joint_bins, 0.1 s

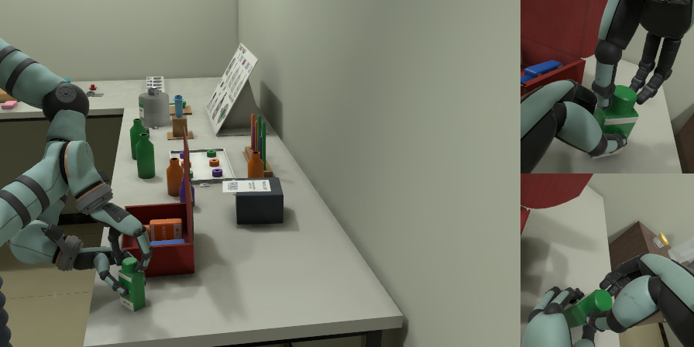R joints 30 8 -40 97 30 -122 112, 463 -61 869, 1 1 -100, 90 -43 1, 33, tips 12 16 105, 18 62 105, 3 62 105. L joints 70 5 -117 79 33 -101 -126, 463 -62 822, 64 -59 -50, -68 -74 1, 23, tips 12 -22 105, 17 -57 106, 4 -58 105. Torso joints 315. Base. Camera 665 -1025 1383, 3 94 -34, 100 -3 0

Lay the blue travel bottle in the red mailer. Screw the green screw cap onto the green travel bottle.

129 134 125 131 131 135 120 103 128 128 128 128 128 128 128 128 128 128 128 128 128 128 128 128 24 128 128 128 128 128 128 128 128 128 128 128 128 128
